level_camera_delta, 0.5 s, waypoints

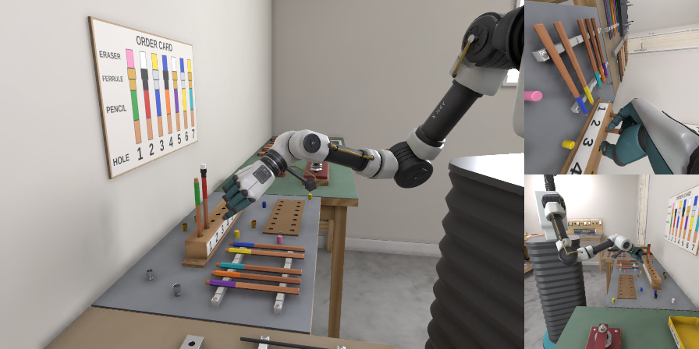R -79 295 751, -69 71 14, -24 -4 -97, 11, tips 16 29 124, 15 66 126, 6 43 74, -10 40 66, -21 39 60. Base. Camera 1254, 0 26 97, 100 1 0

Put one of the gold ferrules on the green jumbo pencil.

R537512570481514435499t500500500i500500500m500500500r500500500l500500499 B500500500
